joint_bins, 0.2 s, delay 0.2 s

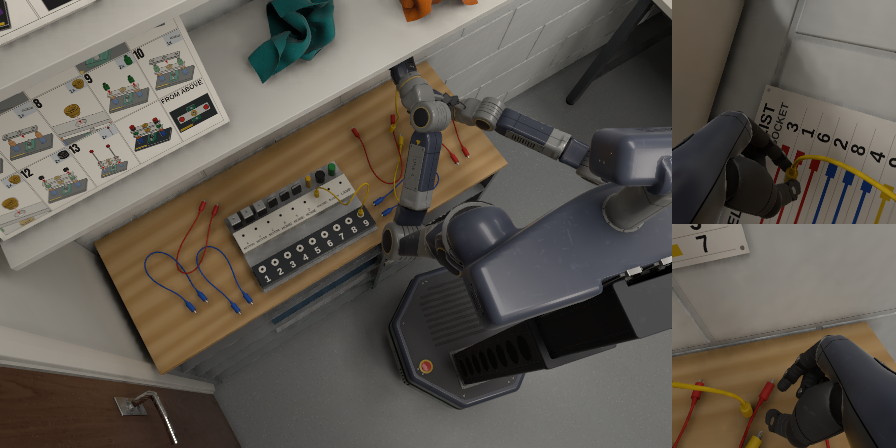R joints 13 33 -61 66 23 -32 69, 577 84 68, 5 70 -71, 99 -13 -5, 11, tips 15 28 124, 15 65 126, 6 43 74, -10 40 66, -21 39 60. L joints 20 28 -35 108 -29 -51 -1, 620 210 375, 73 49 -47, -67 36 -65, 3, tips 15 -34 124, 16 -59 126, 6 -45 63, -10 -43 56, -22 -42 51. Torso joints 638. Base. Camera -116 538 1444, 31 -10 -95, -30 -96 1

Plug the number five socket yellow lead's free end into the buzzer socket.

130 138 112 117 150 144 113 30 128 128 128 128 128 128 128 128 128 128 128 128 128 128 128 128 128 128 128 128 128 128 0 128 128 128 128 128 128 128 128 128 128 128 128 128 128 128 128 128 128 128
